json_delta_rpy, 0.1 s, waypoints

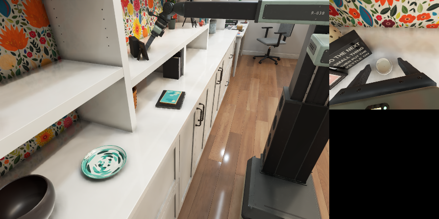R 44 -1000 290, 20 -55 -81, -94 -34 1, 92. Camera 1161 -380 617, -77 -35 -53, -40 92 -3

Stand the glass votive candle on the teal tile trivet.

{"arm": {"position": {"x": 0.2, "y": 0.2, "z": 0.6}, "rotation": {"roll": -0.1, "pitch": 0.0, "yaw": 0.0}, "grip": 0.43}}
